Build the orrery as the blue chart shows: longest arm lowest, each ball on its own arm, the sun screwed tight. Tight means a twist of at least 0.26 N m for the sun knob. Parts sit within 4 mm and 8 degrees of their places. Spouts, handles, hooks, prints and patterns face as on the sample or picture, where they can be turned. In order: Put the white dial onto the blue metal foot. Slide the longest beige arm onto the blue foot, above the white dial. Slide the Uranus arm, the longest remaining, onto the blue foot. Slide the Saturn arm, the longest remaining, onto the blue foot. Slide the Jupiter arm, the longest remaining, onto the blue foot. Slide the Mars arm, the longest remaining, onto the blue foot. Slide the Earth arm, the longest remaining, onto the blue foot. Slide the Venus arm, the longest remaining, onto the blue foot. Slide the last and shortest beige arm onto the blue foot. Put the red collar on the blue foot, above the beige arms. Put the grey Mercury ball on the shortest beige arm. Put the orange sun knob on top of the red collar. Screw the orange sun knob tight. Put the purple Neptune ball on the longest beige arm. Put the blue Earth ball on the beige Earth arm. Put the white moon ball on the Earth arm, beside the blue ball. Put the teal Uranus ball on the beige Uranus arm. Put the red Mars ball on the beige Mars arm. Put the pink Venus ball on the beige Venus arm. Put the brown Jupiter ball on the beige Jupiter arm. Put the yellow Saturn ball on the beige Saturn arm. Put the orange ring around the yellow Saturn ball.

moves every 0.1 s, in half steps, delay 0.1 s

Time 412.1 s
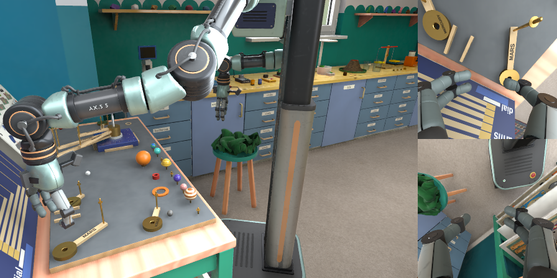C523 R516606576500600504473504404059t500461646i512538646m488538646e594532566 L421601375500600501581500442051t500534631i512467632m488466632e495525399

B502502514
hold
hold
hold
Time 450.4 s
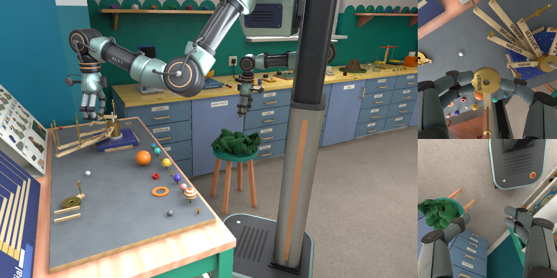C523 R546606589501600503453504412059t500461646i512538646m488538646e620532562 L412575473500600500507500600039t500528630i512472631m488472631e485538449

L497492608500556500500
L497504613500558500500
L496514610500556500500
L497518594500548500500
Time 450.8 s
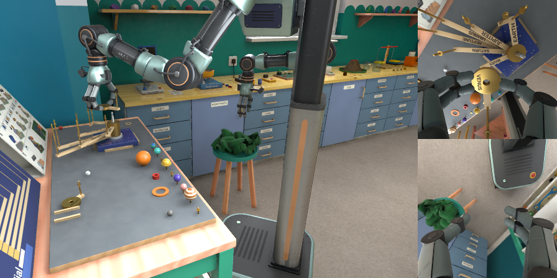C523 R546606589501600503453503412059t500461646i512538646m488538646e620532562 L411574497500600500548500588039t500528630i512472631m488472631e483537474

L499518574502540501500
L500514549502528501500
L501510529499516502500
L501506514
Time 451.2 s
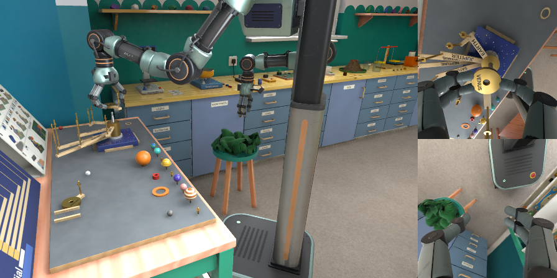C523 R546606589501600503453503412059t500461646i512538646m488538646e620532562 L410577510500600500567500574038t500528630i512472631m488472631e483536482

L501504503502502501500
L501502498
hold
hold
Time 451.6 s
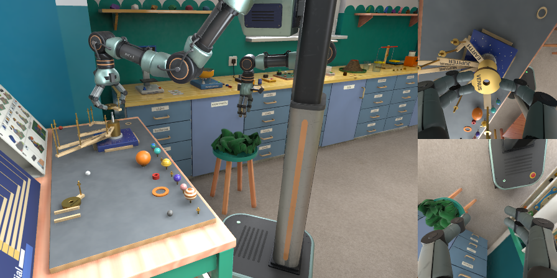C523 R546606589501600503453503412059t500461646i512538646m488538646e620532562 L410579512500600500570500572038t500528630i512472631m488472631e483536483

hold
L504506500
L504514500500502500500
L505520499
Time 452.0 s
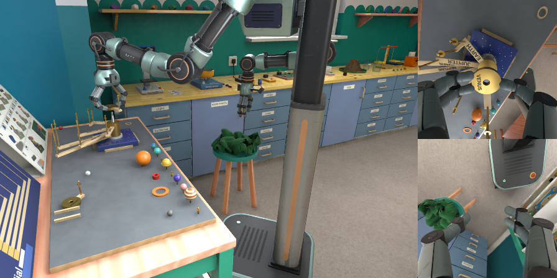C523 R546606589501600503453503412059t500461646i512538646m488538646e620532562 L410581512500600500570500572038t500528630i512472631m488472631e483536483

L503520499
L503520499
L503522499
L503532499
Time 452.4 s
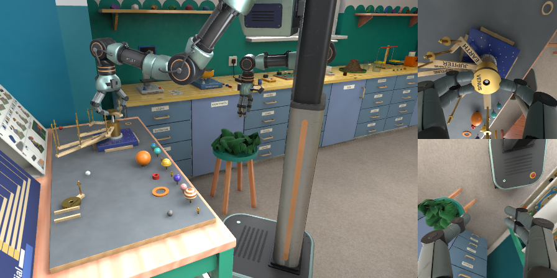C523 R546606589501600503453503412059t500461646i512538646m488538646e620532562 L411586512500600500570500571038t500528630i512472631m488472631e484537483

L500538500
L501536498
L501522498
hold
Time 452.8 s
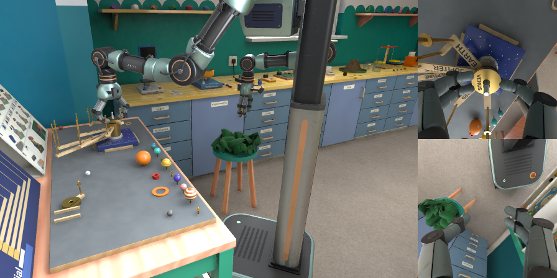C523 R546606589501600503453503412059t500461646i512538646m488538646e620532562 L411593512500600500570500571039t500528630i512472631m488472631e485537483

hold
hold
L500500500t500487495i500510496m500510496
Lt500496499i500504499m500504499
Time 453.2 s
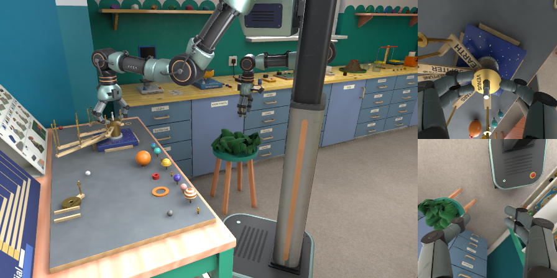C523 R546606589501600503453503412059t500461646i512538646m488538646e620532562 L411593512500600500570500571039t500528630i512472631m488472631e485537483

Lt500501500i500499500m500499500
Lt500502500i500498500m500498500
Lt500503500i500497500m500496500
L503498499
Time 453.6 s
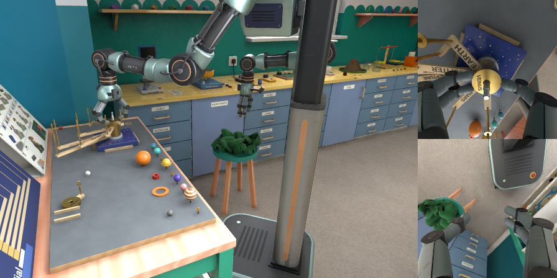C523 R546606589501600503453503412059t500461646i512538646m488538646e620532562 L410593512500600500570500571043t500530630i512470631m488471631e485537483

hold
hold
L503496499
L503488499t500501500
L501474498
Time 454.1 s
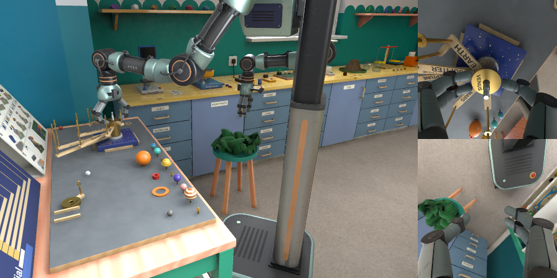C523 R546606589501600503453503412059t500461646i512538646m488538646e620532562 L411593512500600500570500571046t500532630i512468631m488468631e485537483

L500452496
L502430489500502500500
L503420469498508499500
L501424444498512499500t500502502i500498502m500499502
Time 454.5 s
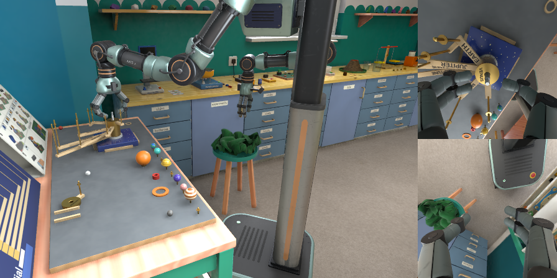C523 R546606589501600503453503412059t500461646i512538646m488538646e620532562 L411584511500600500571500571047t500532630i512468631m488468631e484537482

L501446418500518500500
L503474399500522500500t500502501m500499501
L504496390500524500500
L502504386500526500500
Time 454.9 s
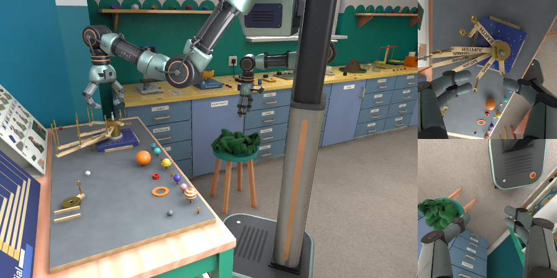C523 R546606589501600503453503412059t500461646i512538646m488538646e620532562 L411573493499600500580501560051t500534632i512466632m488467632e483538466

L501512391500526500500
L501516391500524500500
L501520391500524500500
L501524391500524500500
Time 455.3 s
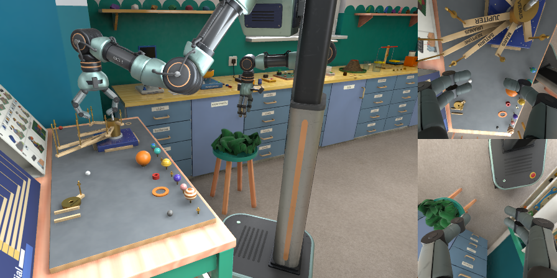C523 R546606589501600503453503412059t500461646i512538646m488538646e620532562 L411576474499600500588500547051t500535631i512466633m488467632e484537450

L503528396500524500500
L504532394498524499500
L504536394500524500500
L503540399500524500500
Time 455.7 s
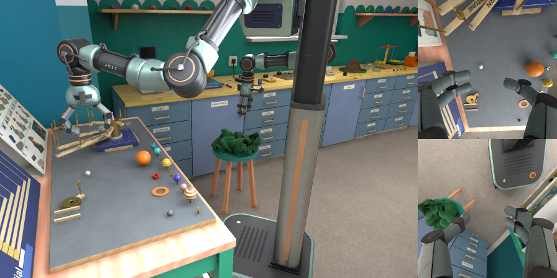C523 R546606589501600503453503412059t500461646i512538646m488538646e620532562 L411583449500600500596500529051t500535631i512466633m488467632e488531428

L503544399500524500500
L502546405499522502500
L502548405499520502500
L502546405499520502500
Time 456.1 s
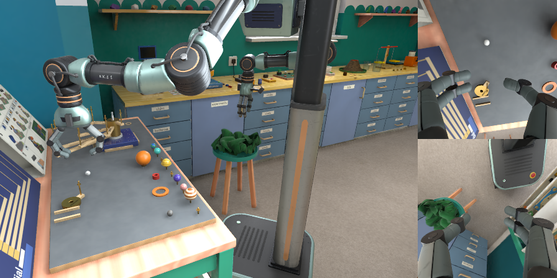C523 R546606589501600503453503412059t500461646i512538646m488538646e620532562 L411591431500600500599500515051t500535631i512466633m488467632e490527421

L502542412500520500500
L502534428500518500500
L501522452499512502500
L502514471499508502500
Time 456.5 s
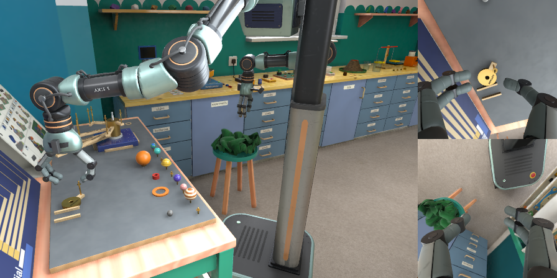C523 R546606589501600503453503412059t500461646i512538646m488538646e620532562 L411600413500600501600500501051t500535631i512466633m488467632e488524418

L503508488
L502504497
L502500501
hold
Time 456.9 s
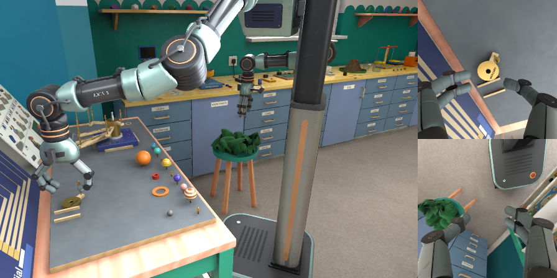C523 R546606589501600503453503412059t500461646i512538646m488538646e620532562 L411603409500600500600500498051t500535631i512466633m488467632e488524418

hold
hold
L502498504
hold
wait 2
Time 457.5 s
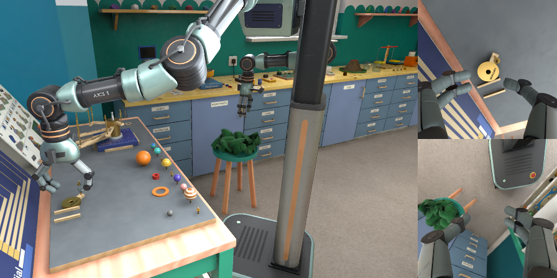C523 R546606589501600503453503412059t500461646i512538646m488538646e620532562 L411603409500600500600500498051t500535631i512466633m488467632e488524419

L503504502500498500500
L503512502
L503526502500496500500
L503536502500496500500
L503536502
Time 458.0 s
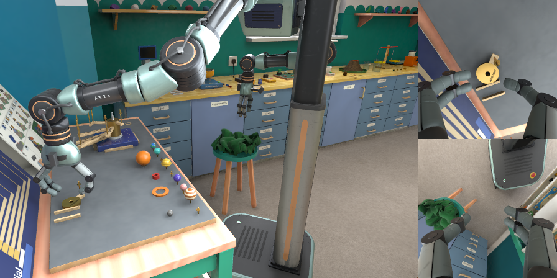C523 R546606589501600503453503412059t500461646i512538646m488538646e620532562 L412607409500600501600500500051t500535631i512466633m488467632e486525421

L502528501499498502500
L500518500
L502512501t500495498i500504498m500504498
L503506502t500487498i500512498m500512498
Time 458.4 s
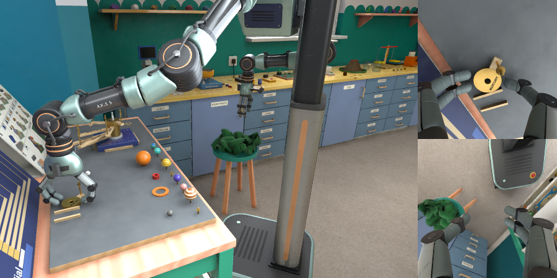C523 R546606589501600503453503412059t500461646i512538646m488538646e620532562 L412613409500600500600500501051t500535631i512466633m488467632e485526424

L502502501
Lt500504500i500506499m500500499
Lt500492497i500503498m500505498
Lt500485494i500508496m500510496
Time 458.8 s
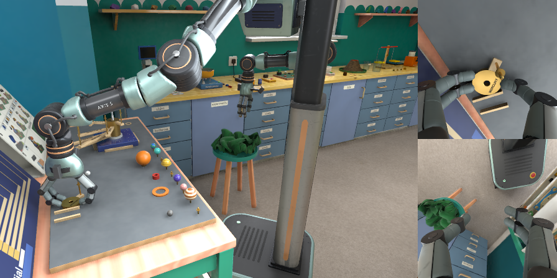C523 R546606589501600503453503412059t500461646i512538646m488538646e620532562 L412614409499600500600501501040t500530631i512473632m488472631e484526425

Lt500480491i500511495m500513495
Lt500482492i500512495
Lm500514495
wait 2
L502492501
L502482501
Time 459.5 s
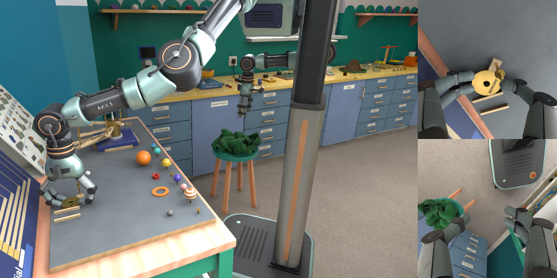C523 R546606589501600503453503412059t500461646i512538646m488538646e620532562 L412614409499600500600501501038t500528630i512473631m488472631e485526425

L502468501
L503454507500498500500
L507434523500494500500
L513418541500492500500
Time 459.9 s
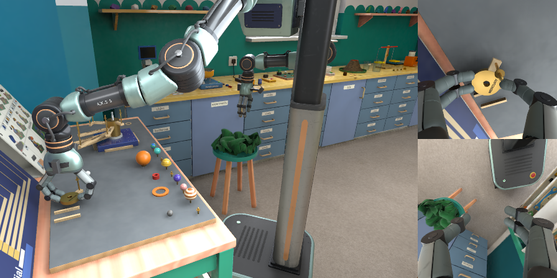C523 R546606589501600503453504412059t500461646i512538646m488538646e620532562 L412609410500600500600500501038t500528630i512473631m488472631e487526421

L519418565500486500500
L522428584501480498500
L524438599501478498500
L525446602500478500500
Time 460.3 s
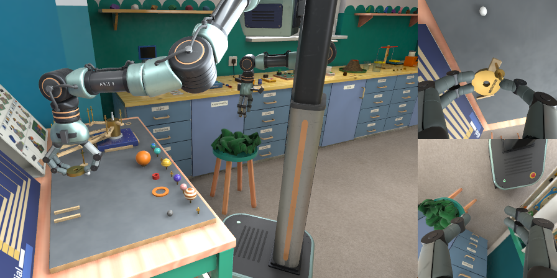C523 R546606589501600503453504412059t500461646i512538646m488538646e620532562 L415594421500600500599501511038t500528630i512473631m488472631e493524414

L525450604500476500500
L521452604501474498500
L515454610503474499500
L512460611502476501500
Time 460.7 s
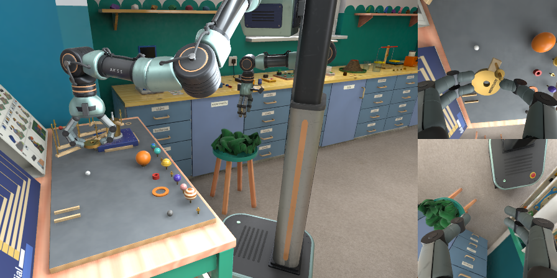C523 R546606589501600503453504412059t500461646i512538646m488538646e620532562 L419582445500600500595500530038t500528630i512473631m488472631e494531422

L506464614500474500500
L499470612500474500500
L494474618501474498500
L489480618500474500500
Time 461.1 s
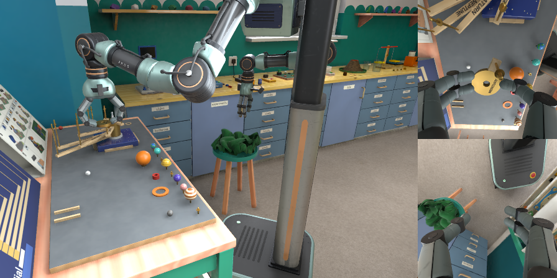C523 R546606589501600503453504412059t500461646i512538646m488538646e620532562 L420577464500600500590500544038t500528630i512473631m488472631e492538436

L484486614500474500500
L480490614500474500500
L475492614500474500500
L474496611500474500500
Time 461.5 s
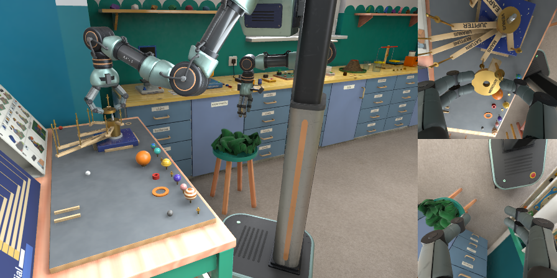C523 R546606589501600503453503412059t500461646i512538646m488538646e620532562 L416574488500600500580500560038t500528630i512473631m488472631e487541462

L478504597500476500500
L482512580501480503500
L489516549501488503500
L496518526
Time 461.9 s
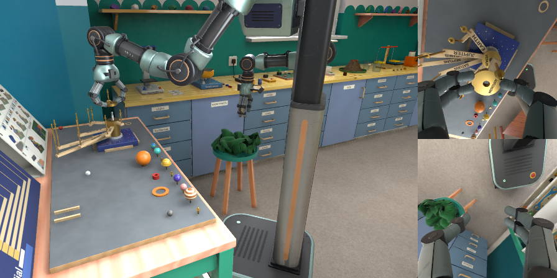C523 R546606589501600503453503412059t500461646i512538646m488538646e620532562 L411576510500600500568500574038t500528630i512473631m488472631e483536483

L500514507500498500500
L502510501
hold
hold
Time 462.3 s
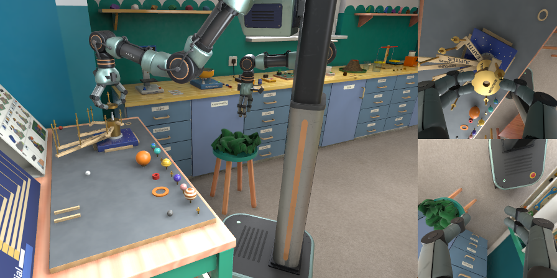C523 R546606589501600503453503412059t500461646i512538646m488538646e620532562 L410579512500600499566500575038t500528630i512473631m488472631e483535484

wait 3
L501498498
L500498496
hold
hold
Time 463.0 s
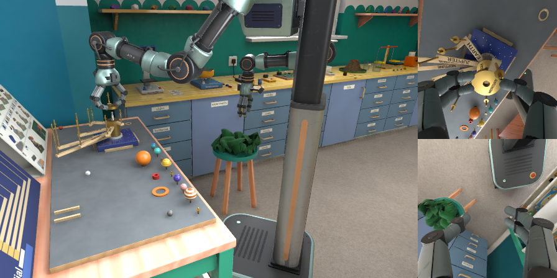C523 R546606589501600503453503412059t500461646i512538646m488538646e620532562 L410579512500600500566500575038t500528630i512473631m488472631e483536483

L503498499
hold
L502502501
L502510501
L502516501500502500500
L500520500
